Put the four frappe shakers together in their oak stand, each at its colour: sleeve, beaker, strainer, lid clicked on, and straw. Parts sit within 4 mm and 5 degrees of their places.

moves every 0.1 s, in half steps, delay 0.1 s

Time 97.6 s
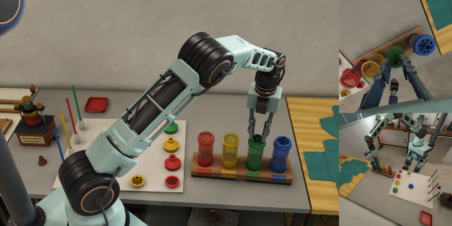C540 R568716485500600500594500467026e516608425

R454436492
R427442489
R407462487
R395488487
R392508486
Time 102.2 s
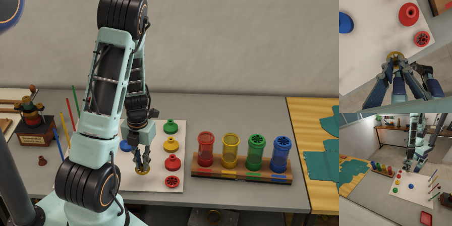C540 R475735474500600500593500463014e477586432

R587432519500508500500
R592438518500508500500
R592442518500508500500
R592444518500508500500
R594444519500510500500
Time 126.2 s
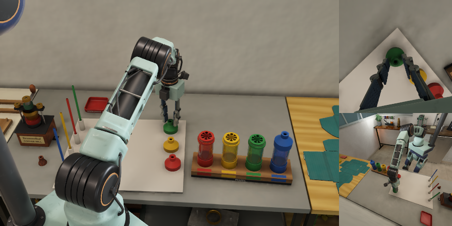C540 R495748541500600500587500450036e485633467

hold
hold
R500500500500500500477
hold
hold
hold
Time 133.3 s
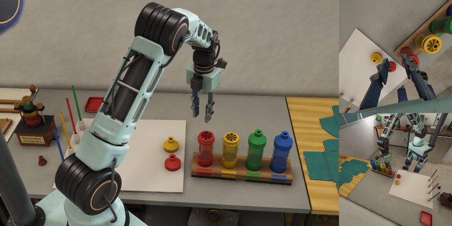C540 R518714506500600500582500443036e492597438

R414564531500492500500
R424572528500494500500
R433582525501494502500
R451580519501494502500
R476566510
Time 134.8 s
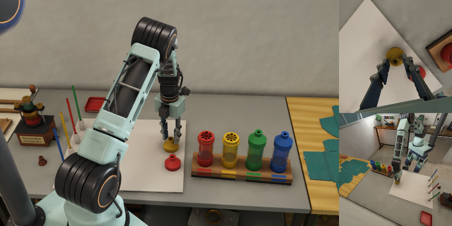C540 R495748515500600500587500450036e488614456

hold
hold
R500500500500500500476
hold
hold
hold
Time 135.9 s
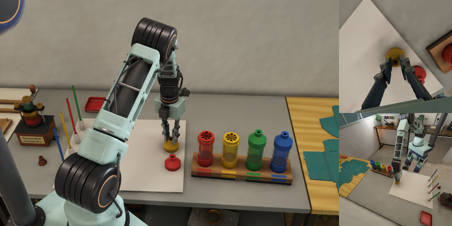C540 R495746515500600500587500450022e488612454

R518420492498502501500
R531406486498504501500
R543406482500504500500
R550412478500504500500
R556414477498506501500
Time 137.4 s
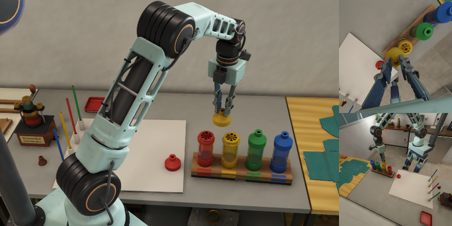C540 R541698492499600500581501441022e498592425

R520530486
hold
R502502499
hold
hold
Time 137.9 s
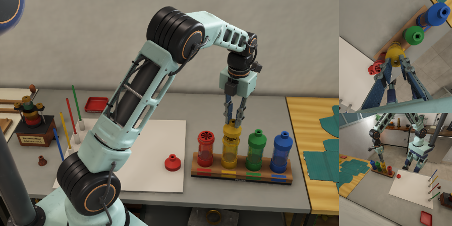C540 R547704488500600500580500440022e501594425

R500518500
R498534501
R499536503
R501528502
R500522500
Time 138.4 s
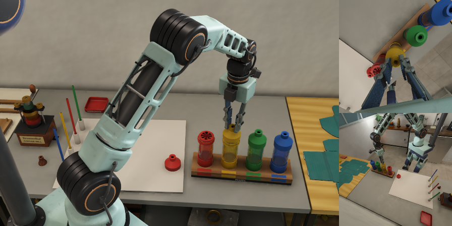C540 R547711488500600500580500440022e503597427

R500522500e511508498
R500524500
R500526500
R499532498
R499538498
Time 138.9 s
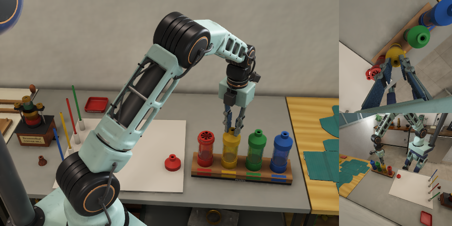C540 R547714488501600500580500440022e505598427

hold
hold
R499520498
R499506498
R499502498
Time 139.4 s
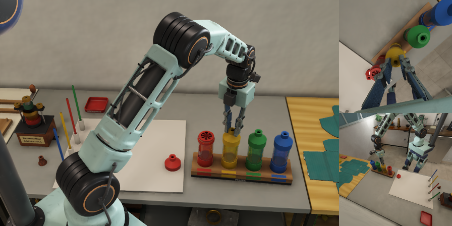C540 R547714488500600500580500440022e505598427

hold
hold
R500502500500500500515
hold
hold
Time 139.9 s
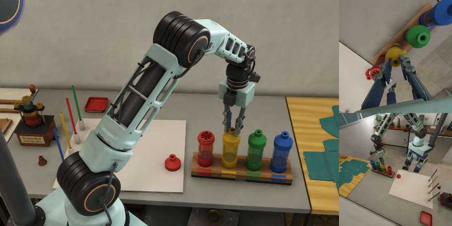C540 R547714488501600500580500440033e504598427

hold
R500492500
R500474500
R487456501
R461446500
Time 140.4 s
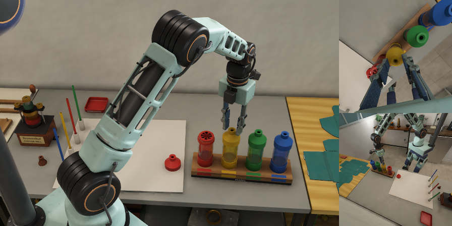C540 R546709488501600500580500440037e502595425

R432452503500498500500
R410470504500496500500
R399498506498494501500
R399524505498494501500
R404546505499494503500
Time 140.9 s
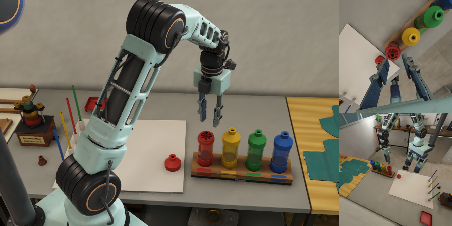C540 R523704489501600500583499444037e490586423

R408560505501494502500
R418572506500494500500
R430584506500494500500
R444592507501494502500
R455598506
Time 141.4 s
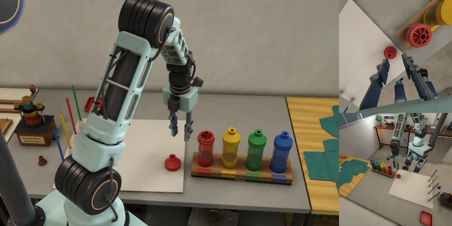C540 R503722491501600500585499448037e487589430

R466590506500496500500
R481570504
R494542501
R500518500
hold
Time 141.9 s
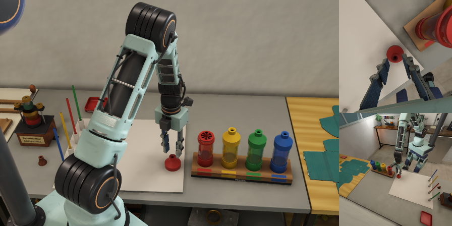C540 R497741492500600500587500450037e488599443

hold
R500516500
R500534500
R500536500
R500526500
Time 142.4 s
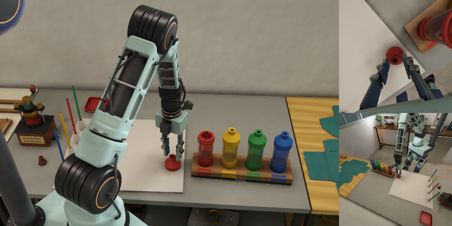C540 R497746492500600500587500450037e488601445

R499514498
hold
hold
hold
R500500500500500500476
hold
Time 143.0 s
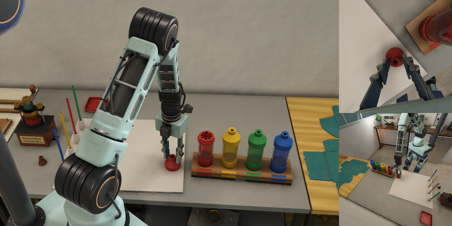C540 R497748492500600500587500450037e489604447

hold
hold
hold
hold
R500488500e507494489
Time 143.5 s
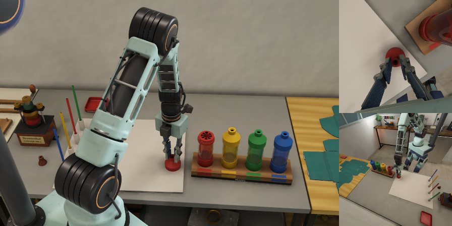C540 R497748492500600500587500450022e489604447

R500466500e506482478
R504438500e496464465
R505412501498502501500
R510396501
R516390500500504500500
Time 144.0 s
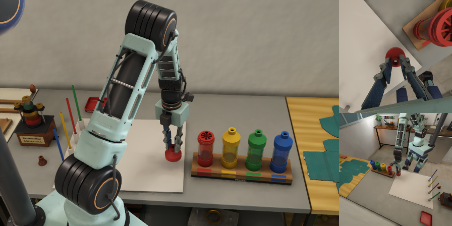C540 R498733492500600500586500449022e488596440

R523394500
R531398501498504501500
R541406499
R555420498
R571446498500502500500
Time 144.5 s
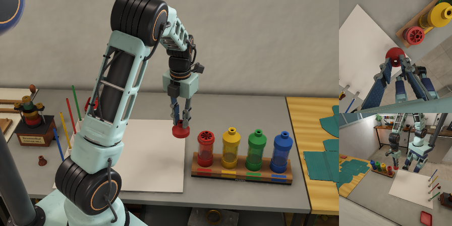C540 R508703491500600500585500447022e484584423

R586482496500504500500
R585510495
R565524497
R536522498
R515510498
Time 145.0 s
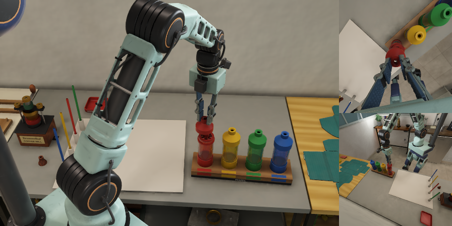C540 R526704490500600500584500445022e492588424

hold
R500500500
hold
hold
R498518501
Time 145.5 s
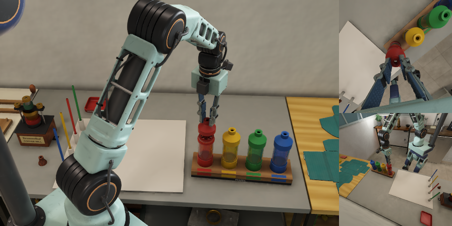C540 R526704490500600500584500445022e492588424

R497534502
R498536504
R499526503
R500522500
R502520499
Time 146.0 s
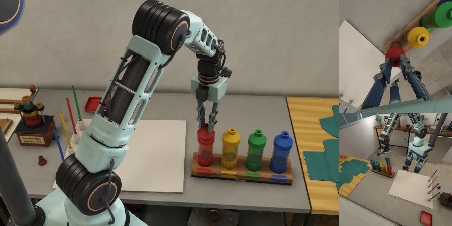C540 R526712491500600500584500445022e494591427

R499524498
R499524498
R499530498
R499536498
hold
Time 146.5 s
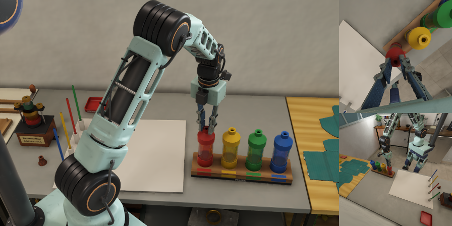C540 R526714491501600500584500445022e495592428

hold
R499520498
R499506498
R499504498
R499504498
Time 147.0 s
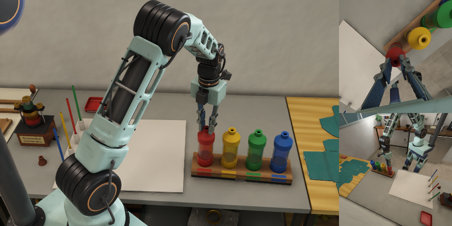C540 R526714491501600500584500445022e495592428

hold
hold
R499504498498500501514
hold
hold
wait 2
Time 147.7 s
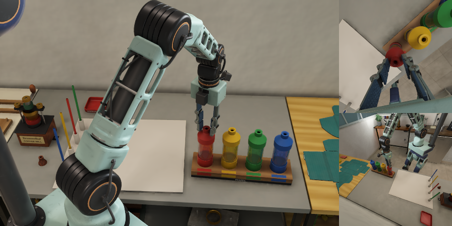C540 R526714491500600500584500445037e495592428

hold
R500488500
R500468500
R488444500502500499500
R467426499502496499500
R438422497502492499500
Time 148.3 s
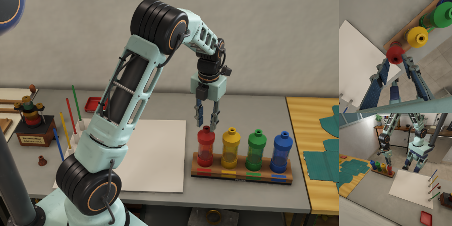C540 R524706491501600500584500446037e490586423

R416436495503492498500
R402454495503492498500
R395468494502490499500
R390480494503488501500
R390486494504488500500
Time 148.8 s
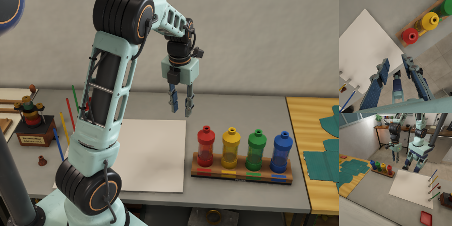C540 R499691489503600504588499453037e473577414

R390488494504488500500
R388488494504486500500
R390488494504486500500
R393488495503486498500
R389488495504486500500
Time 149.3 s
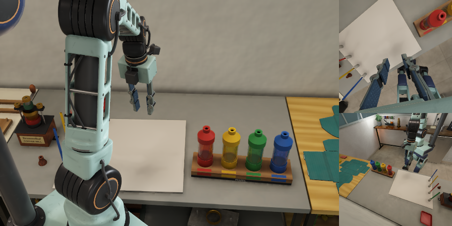C540 R472688488504600508593500463037e463573408

R390488494504488500500
R389486495504488500500
R390486494504486500500
R388488494505486501500
R389492493505488501500
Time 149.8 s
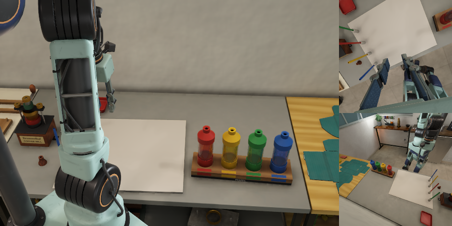C540 R439684487504599514597499477037e454571403

R390500494504488500500
R390510494503488501500
R395528494503490501500
R406550494503492501500e493518564
R427560494504494502500e491522563
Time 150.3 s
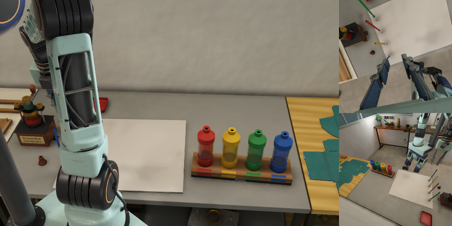C540 R409688485504598518599499486037e451574414

R457556497504494502500
R482540497
R496518498
hold
hold
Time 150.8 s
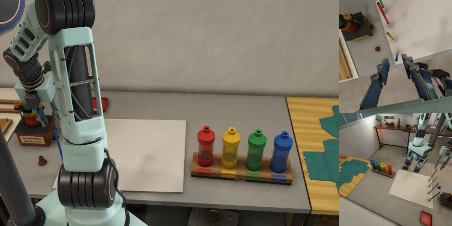C540 R401698484502598520599500490037e449577421

hold
R501528502500500500483
R501554502
R500556500
R502542499
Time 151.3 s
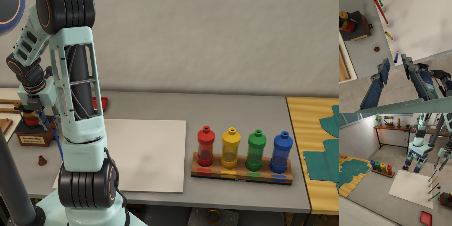C540 R401706485502598520599500490023e448580427

R501522497500500500500
hold
hold
hold
R500500500500500500487
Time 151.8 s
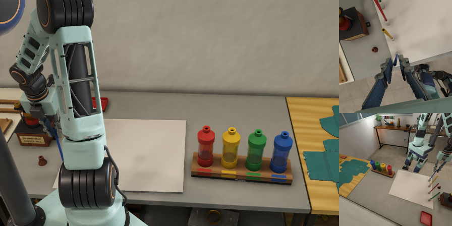C540 R401710484502598520599500490020e447581429

hold
hold
hold
hold
hold
Re508502507
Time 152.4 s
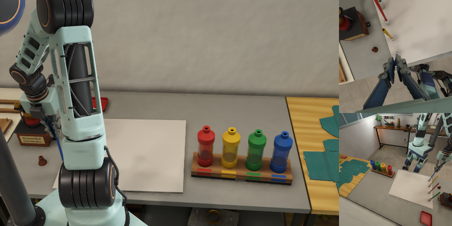C540 R401710484502598520599500490007e447581429

Re521508516
Re529512522
Re533514525
Re534516527
Re537518527
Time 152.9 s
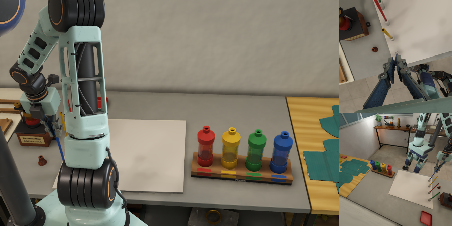C540 R401710484502598520599500490007e455584434

R500484500
R500462500e520492486
R497436499
R501414502
R517408502
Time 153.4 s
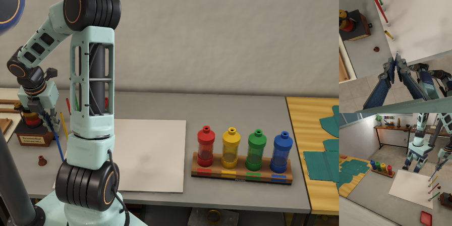C540 R401699485502598520599500489007e460581429

R537414499500502500500
R558428501500506500500e520472423
R578438503500506500500
R583452503498506501500
R574464501499506498500
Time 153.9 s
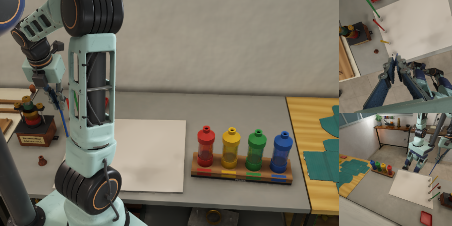C540 R413680485502598521599500487007e464574411

R567474500499506498500e500490452
R572476500e529498467
R579474500500506500500e555504475
R584474502500508500500
R592476500499508498500
